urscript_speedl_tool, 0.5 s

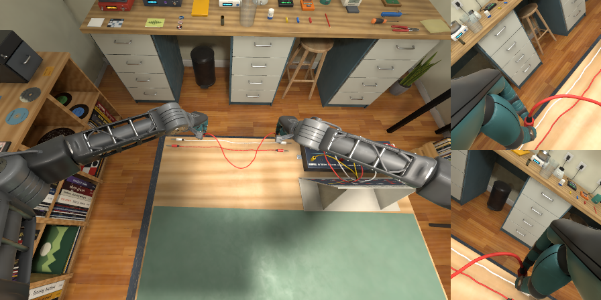R 209 632 355, -7 100 0, 0 0 100, 2, tips 15 35 124, 16 59 126, 7 45 63, -10 43 55. L -92 634 362, 2 99 -12, -40 -10 -91, 2, tips 15 -36 124, 15 -60 126, 6 -45 63, -11 -43 56. Base. Head 0 65. Camera 837, 0 91 42, 100 0 0

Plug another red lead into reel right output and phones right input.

speedl(in_tool([0.038, 0.008, -0.091, 0.00, 0.67, -0.03]), a=5) # right
rq_move(255) # right
set_thumb([0.000, 0.000, 0.000]) # right
set_index([0.000, 0.000, 0.000]) # right
set_middle([0.000, 0.000, 0.000]) # right
set_ring([0.000, 0.000, 0.000]) # right
speedl(in_tool([0.095, -0.023, -0.090, 0.05, 0.64, 0.27]), a=5) # left
rq_move(255) # left
set_thumb([0.000, 0.000, 0.000]) # left
set_index([0.000, 0.000, 0.000]) # left
set_middle([0.000, 0.000, 0.000]) # left
set_ring([0.000, 0.000, 0.000]) # left
set_base([0.000, 0.000, 0.000])
set_head([0.00, 0.00])
